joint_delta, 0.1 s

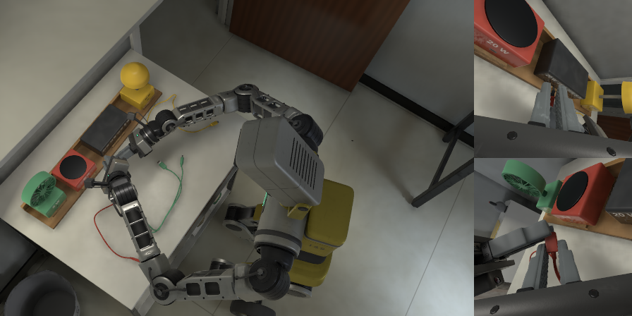R joints 49 35 -57 88 -102 27 -159, 594 -47 103, 58 74 -36, 42 -64 -65, 15. L joints 57 17 -55 80 50 -49 56, 617 -30 118, 58 -59 -57, -12 -74 66, 9. Torso joints 331. Base. Camera 214 473 1516, 0 -42 -91, -96 -27 12

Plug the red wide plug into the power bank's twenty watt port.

R500500500500500500499485 L500500500500500500500516 B500500500
